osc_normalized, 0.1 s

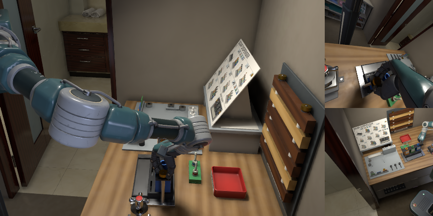R 453 -355 141, 0 0 -100, -26 97 0, 24, tips 13 27 124, 24 67 125, 6 65 125, -9 40 62, -21 39 56. Base. Camera 125 -987 750, 40 79 -47, 90 -44 2

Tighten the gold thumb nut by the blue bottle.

[0.000, 0.000, 0.000, -0.005, -0.003, 0.157, 0.33, 0.001, -0.013, 0.000, 0.000, 0.008, 0.003, 0.000, 0.018, 0.000, 0.000, 0.000, 0.009, -0.005, 0.000, 0.011, 0.000, 0.000, 0.000]
